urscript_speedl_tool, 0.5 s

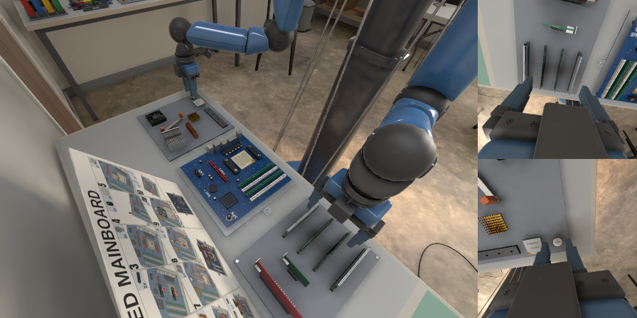R -180 516 760, 0 100 0, -62 0 78, 32. L 211 429 179, 0 100 0, -62 0 78, 94. Base. Camera 556, 2 78 62, 100 -3 0

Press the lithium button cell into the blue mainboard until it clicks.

speedl(in_tool([0.001, 0.001, 0.040, 0.00, 0.00, 0.00]), a=5) # right
rq_move(167) # right
speedl(in_tool([0.000, 0.000, 0.000, 0.00, 0.00, 0.00]), a=5) # left
rq_move(0) # left
set_base([0.000, 0.000, 0.000])
